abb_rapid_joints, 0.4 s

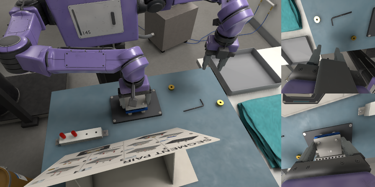R joints 97 4 86 83 -49 -106 -67, 456 85 974, 0 0 -100, -3 -100 0, 82. L joints 153 88 41 117 -36 -127 53, 403 399 1041, 0 0 -100, -36 -93 0, 46. Torso joints 745. Base. Camera 817 40 1537, -57 10 -81, 21 98 -2
T_ROB_R: MoveAbsJ [96.7,3.9,86.3,82.6,-49.3,-106.2,-66.5], vmax, fine, tool0;
T_ROB_R: g_MoveTo 81.9;
T_ROB_L: MoveAbsJ [153.1,87.6,40.9,117.3,-36.3,-126.9,53.3], vmax, fine, tool0;
T_ROB_L: g_MoveTo 46.3;
Set_torso [745.2];
Set_base [0.0,0.0,0.0];

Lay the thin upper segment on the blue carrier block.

T_ROB_R: MoveAbsJ [96.8,4.8,86.2,84.0,-49.4,-105.8,-66.2], vmax, fine, tool0;
T_ROB_R: g_MoveTo 71.8;
T_ROB_L: MoveAbsJ [153.2,87.6,41.0,117.5,-36.1,-127.0,53.6], vmax, fine, tool0;
